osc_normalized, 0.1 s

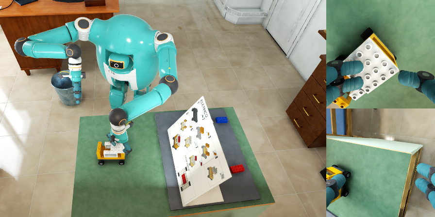R 418 -125 1020, 45 13 -88, -75 -48 -45, 99, tips 0 -59 146, 12 58 147, -12 58 147. L 607 169 961, -1 -2 -100, 48 88 -2, 42, tips 0 30 129, 12 -29 130, -12 -29 130. Base. Camera 1182 430 1964, -65 -9 -75, -22 97 8

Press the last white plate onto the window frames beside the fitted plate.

[0.000, 0.000, 0.000, 0.000, 0.000, 0.000, -0.58, 0.000, 0.000, 0.000, 0.000, 0.000, 0.000, 0.000, 0.000, 0.000, -0.021, 0.068, 0.109, 0.006, -0.045, -0.055, 0.33, 0.000, 0.000, 0.000, 0.000, 0.000, 0.000, 0.000, 0.000, 0.000, 0.000, 0.000, 0.000]
